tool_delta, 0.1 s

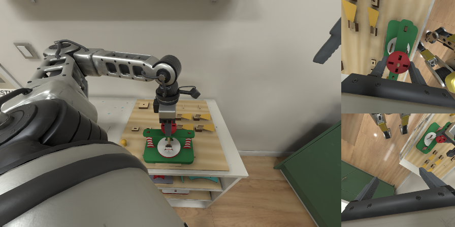R 231 36 110, 0 100 0, -69 0 72, 110. L -8 320 285, 0 100 0, -3 0 -100, 57. Base. Head 46 42. Camera 498, 0 67 74, 100 0 0

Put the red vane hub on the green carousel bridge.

R500500500 L499500501500500500517 B500500500 E500500
